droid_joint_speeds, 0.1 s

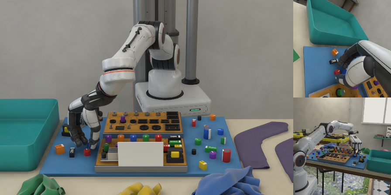R joints 23 56 40 -78 128 72, 636 -385 57, 0 0 -100, -79 -61 0, 26, tips 21 43 177, 34 91 178, 9 90 178, -14 57 94, -30 56 85. Torso joints 363. Base. Camera 1850 -422 684, -91 17 -37, 19 98 -1

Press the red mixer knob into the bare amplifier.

[0.00, 0.01, 0.12, 0.13, -0.19, 0.19, 0.81, 0.000, 0.000, 0.000, 0.000, 0.000, 0.000, 0.000, 0.000, 0.000, 0.000, 0.000, 0.000, 0.000, 0.000, 0.000, 0.000, 0.000, 0.000, 0.00]
